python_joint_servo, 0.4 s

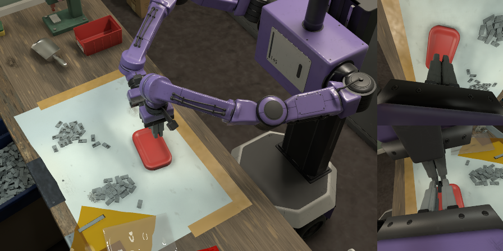R joints 109 39 59 82 4 -50 112, 609 -62 138, 13 86 -50, 99 -16 0, 13. L joints 87 -9 121 36 17 131 76, 614 -28 133, -1 -5 -100, 99 -14 0, 6. Torso joints 598. Camera 1084 870 1383, -35 -53 -77, -85 53 1
right.servo_j([1.896, 0.679, 1.027, 1.425, 0.076, -0.880, 1.947])
right.gripper.move(0.013)
left.servo_j([1.523, -0.159, 2.103, 0.632, 0.305, 2.287, 1.319])
left.gripper.move(0.006)
torso.move(0.598)

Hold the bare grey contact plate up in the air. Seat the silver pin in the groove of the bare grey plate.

right.servo_j([1.879, 0.689, 1.028, 1.421, 0.079, -0.883, 1.927])
right.gripper.move(0.007)
left.servo_j([1.492, -0.053, 2.118, 0.797, 0.306, 2.299, 1.348])
left.gripper.move(0.008)
